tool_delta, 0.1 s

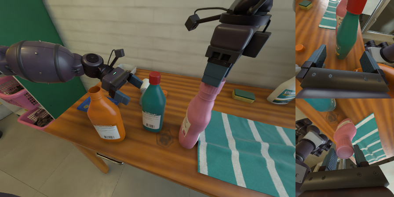R 165 134 231, 1 100 0, 69 0 72, 48. L -55 254 316, 84 42 -35, -38 -1 -93, 94. Camera 427, 0 68 74, 100 0 0

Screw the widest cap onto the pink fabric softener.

R500500510500500500491 L500500500
